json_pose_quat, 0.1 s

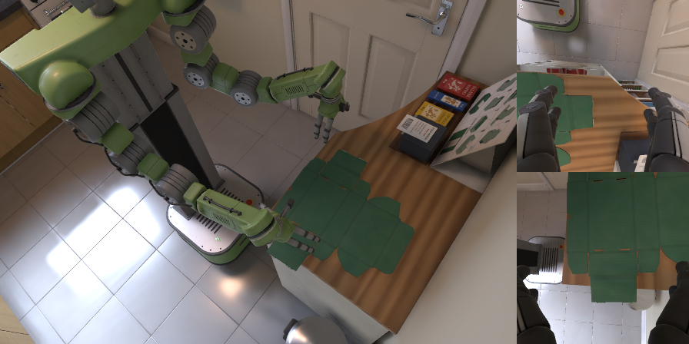R 586 -36 908, -7 40 -91, 100 7 -5, 126, tips 18 -100 127, 18 101 129, -18 101 129, -18 -101 129. L 476 370 922, -1 12 -99, -6 99 12, 126, tips 18 74 147, 18 -74 147, -18 -74 147, -18 74 147. Base. Camera 903 -319 1962, -42 31 -85, 76 64 -14
{"right": {"position": [0.586, -0.036, 0.908], "rotation": [0.168, -0.672, -0.710, -0.124], "gripper": 0.126, "thumb": [0.018, -0.100, 0.127], "index": [0.018, 0.101, 0.129], "middle": [-0.018, 0.101, 0.129], "ring": [-0.018, -0.101, 0.129]}, "left": {"position": [0.476, 0.370, 0.922], "rotation": [0.005, 0.032, -0.998, -0.061], "gripper": 0.126, "thumb": [0.018, 0.074, 0.147], "index": [0.018, -0.074, 0.147], "middle": [-0.018, -0.074, 0.147], "ring": [-0.018, 0.074, 0.147]}, "base": [0.000, 0.000, 0.000]}

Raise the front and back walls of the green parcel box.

{"right": {"position": [0.586, -0.036, 0.894], "thumb": [0.018, -0.101, 0.127], "index": [0.018, 0.102, 0.129], "middle": [-0.018, 0.102, 0.129], "ring": [-0.018, -0.102, 0.129]}, "left": {"position": [0.476, 0.370, 0.908]}}
